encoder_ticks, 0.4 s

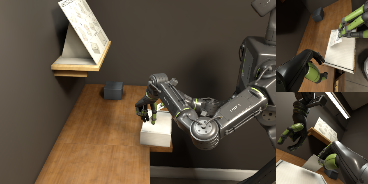R joints -2 10 -50 115 -83 -54 82, 443 -27 955, 87 1 -49, 49 -10 86, 0, tips 15 41 124, 24 50 126, 6 53 124, -10 43 56, -22 42 51. L joints 55 33 -54 99 59 -83 9, 494 110 940, -15 14 -98, -71 67 20, 33, tips 15 -23 124, 24 -71 125, 7 -71 125, -10 -40 66, -21 -39 59. Torso joints 458. Base. Camera 366 1228 1593, 15 -90 -42, -98 -17 3
2027,2165,1477,3353,1109,1428,2976,0,15,41,124,24,50,126,6,53,124,-10,43,56,-22,42,51,2679,2420,1436,3178,2717,1101,2155,33,15,-23,124,24,-71,125,7,-71,125,-10,-40,66,-21,-39,59,458,0,0,2048

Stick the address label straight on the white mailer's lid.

2009,2180,1465,3313,1056,1424,3052,0,18,52,120,22,43,122,6,49,122,-10,43,55,-21,41,51,2679,2418,1435,3178,2716,1100,2156,34,15,-23,124,24,-71,125,7,-71,125,-10,-40,66,-21,-39,59,458,0,0,2048
